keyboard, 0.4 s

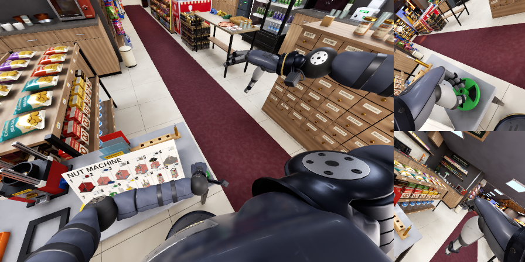R 149 260 457, -45 82 35, -64 -57 52, 96, tips 15 -15 122, 21 108 123, 4 108 124, -13 109 121, -28 107 101. L 27 700 244, 0 100 -1, -6 -1 -100, 14, tips 15 -31 124, 23 -61 125, 6 -60 125, -10 -40 58, -21 -40 53. Base. Head -27 52. Camera 736, 0 79 61, 100 0 0

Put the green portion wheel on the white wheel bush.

L> r81 q1 x14 thumb -1 -1 0 index 0 1 0 ring -1 -1 -2 little 0 -1 -1
